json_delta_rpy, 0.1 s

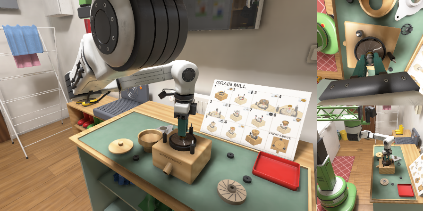R 667 96 166, 0 0 -100, 96 29 0, 24. Camera 149 -194 516, 73 57 -38, 61 -79 -3

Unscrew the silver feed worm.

{"arm": {"rotation": {"roll": 0.1, "pitch": -0.1, "yaw": 12.7}, "grip": 0.15}}
